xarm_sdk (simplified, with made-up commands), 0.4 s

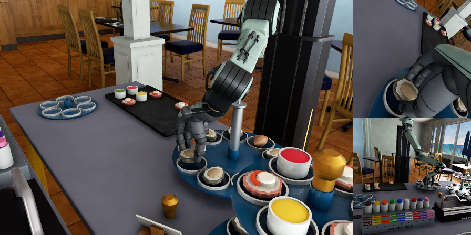R 587 187 92, 0 0 -100, -20 -98 0, 43, tips 20 22 149, 31 87 150, 8 83 150, -14 51 68. Base. Camera 1037 721 517, -54 -73 -43, -81 59 1
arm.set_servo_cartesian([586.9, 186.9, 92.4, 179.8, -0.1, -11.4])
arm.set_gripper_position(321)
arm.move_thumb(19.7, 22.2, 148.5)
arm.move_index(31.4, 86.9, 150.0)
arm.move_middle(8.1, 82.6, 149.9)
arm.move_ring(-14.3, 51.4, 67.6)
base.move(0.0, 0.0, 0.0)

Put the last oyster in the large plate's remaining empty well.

arm.set_servo_cartesian([586.6, 188.4, 88.5, 180.2, 0.0, -11.5])
arm.set_gripper_position(212)
arm.move_thumb(21.1, 35.0, 146.5)
arm.move_index(30.0, 81.1, 149.2)
arm.move_middle(7.8, 77.6, 147.8)
base.move(0.1, 0.0, 0.0)
